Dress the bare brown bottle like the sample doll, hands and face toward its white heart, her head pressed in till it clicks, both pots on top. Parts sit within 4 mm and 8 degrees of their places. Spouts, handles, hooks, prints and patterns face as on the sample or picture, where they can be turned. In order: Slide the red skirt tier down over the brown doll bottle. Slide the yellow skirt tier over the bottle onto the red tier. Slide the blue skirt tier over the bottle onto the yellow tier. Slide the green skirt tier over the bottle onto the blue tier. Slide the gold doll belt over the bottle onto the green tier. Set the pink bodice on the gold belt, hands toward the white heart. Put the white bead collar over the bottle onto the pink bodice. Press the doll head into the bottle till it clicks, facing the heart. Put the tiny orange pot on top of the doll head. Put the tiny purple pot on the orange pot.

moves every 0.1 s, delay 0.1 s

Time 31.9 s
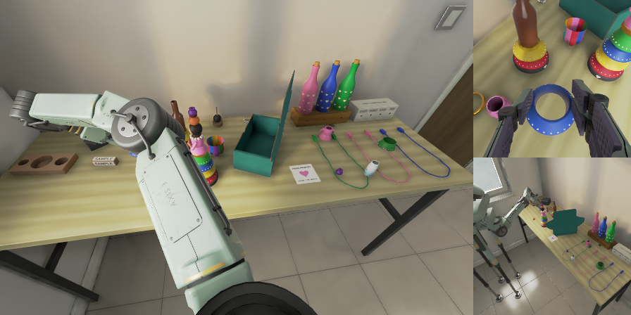C544 R414603382562570536556494417051e458554324

R516456527
R514455524501498499500
R514454523502495498500
R517457524502492498500
R522463528501491499500
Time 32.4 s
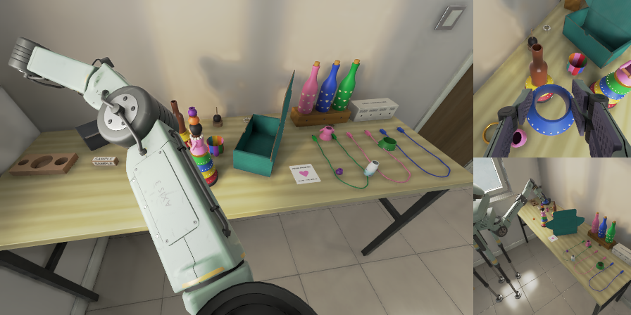C544 R421579395562569538557494418051e457548321

R528472533501492500500
R531483535500493500500
R530500532500495500500
R523514525500497500500
R513519515500498500500
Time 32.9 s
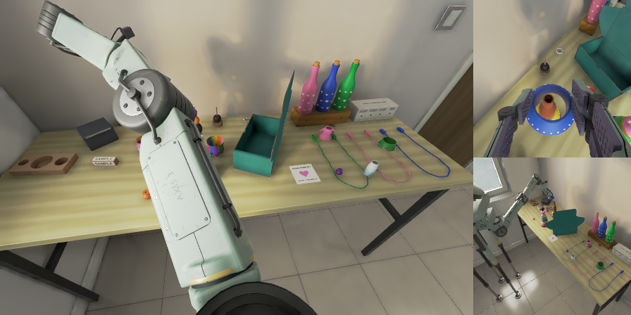C544 R435567411557568546567493426051e466543323

R505515506
R501508500
hold
hold
hold
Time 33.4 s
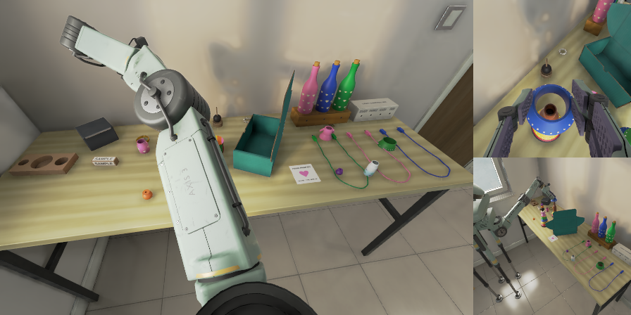C544 R439574415556568547569493428051e471544326

R500505500
R500512500
R500524500
R500533500
R500540500
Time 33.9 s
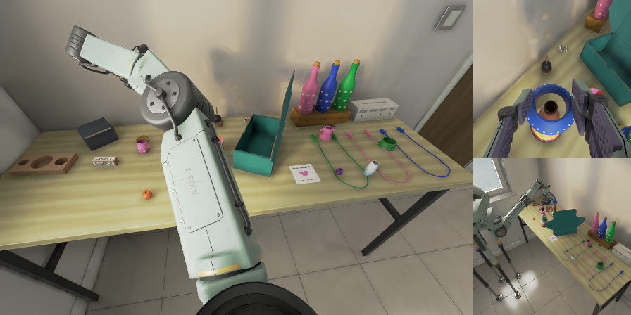C544 R439580415556568547569493428051e473545327

R500542501
R500543500
R500541500
R500536500
R500529500
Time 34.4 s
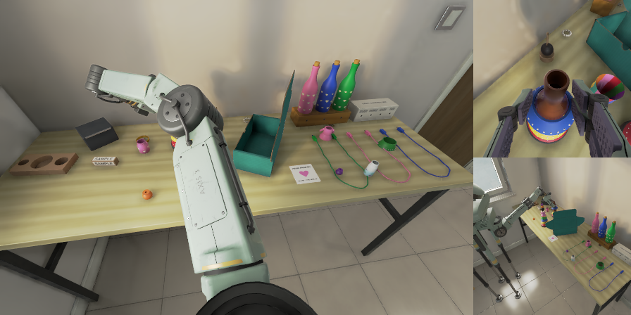C544 R439602415556568547569493428051e476553331

R499520499
R500513500
R500507500
R500502500
hold
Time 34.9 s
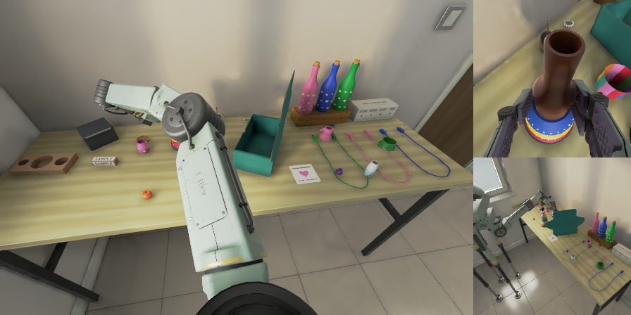C544 R439610415556568547569494427051e477557332

hold
R500500500500500500517
hold
hold
R500500500
hold
